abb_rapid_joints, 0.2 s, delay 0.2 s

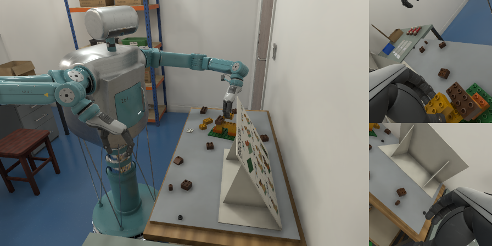R joints 59 110 -45 137 91 -50 21, 373 -370 226, 0 0 -100, 97 26 0, 43, tips 15 18 125, 21 76 125, 4 76 125. L joints 86 40 -75 68 112 -76 -67, 566 205 132, 0 -1 -100, 1 100 -1, 26, tips 16 -26 124, 21 -67 125, 4 -67 125. Torso joints 271. Base. Camera 855 -857 659, -40 79 -47, 90 43 -4
T_ROB_R: MoveAbsJ [58.7,110.5,-45.2,136.8,90.5,-49.6,21.3], vmax, fine, tool0;
T_ROB_R: g_MoveTo 43.5;
T_ROB_R: Set_thumb [15.2,17.6,124.6];
T_ROB_R: Set_index [21.0,75.7,125.1];
T_ROB_R: Set_middle [4.2,76.4,124.8];
T_ROB_L: MoveAbsJ [86.1,39.7,-75.1,68.2,112.4,-76.2,-66.9], vmax, fine, tool0;
T_ROB_L: g_MoveTo 26.0;
T_ROB_L: Set_thumb [15.6,-25.9,123.9];
T_ROB_L: Set_index [20.6,-66.9,124.8];
T_ROB_L: Set_middle [4.2,-66.9,125.0];
Set_torso [270.5];
Set_base [0.0,0.0,0.0];

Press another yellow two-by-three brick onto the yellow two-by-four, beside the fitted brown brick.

T_ROB_R: MoveAbsJ [58.7,110.5,-45.1,136.8,90.6,-49.7,21.3], vmax, fine, tool0;
T_ROB_R: Set_index [21.0,75.9,125.1];
T_ROB_R: Set_middle [4.2,76.6,124.9];
T_ROB_L: MoveAbsJ [84.9,40.0,-77.0,68.8,113.0,-73.2,-70.3], vmax, fine, tool0;
T_ROB_L: g_MoveTo 11.2;
T_ROB_L: Set_thumb [17.3,-47.9,117.0];
T_ROB_L: Set_index [20.2,-53.2,120.9];
T_ROB_L: Set_middle [4.3,-58.2,122.0];
Set_base [0.1,-0.2,0.0];
